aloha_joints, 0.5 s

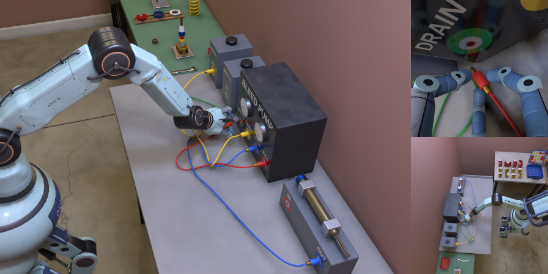R joints -12 47 96 -49 -26 -154, 647 231 869, 61 48 -63, -48 -40 -78, 23, tips 0 -20 146, 17 9 146, -17 9 146. Torso joints 278. Base. Camera 363 -894 1931, 13 70 -70, 99 -16 1
[-0.205, 0.822, 1.674, -0.856, -0.458, -2.685, 0.16, 0.000, -0.020, 0.146, 0.017, 0.009, 0.146, -0.017, 0.009, 0.146, 0.278, 0.000, 0.000, 0.000]

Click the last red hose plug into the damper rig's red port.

[-0.210, 0.829, 1.662, -0.852, -0.449, -2.660, 0.19, 0.000, -0.020, 0.146, 0.017, 0.011, 0.147, -0.019, 0.012, 0.147, 0.278, 0.000, 0.000, 0.001]
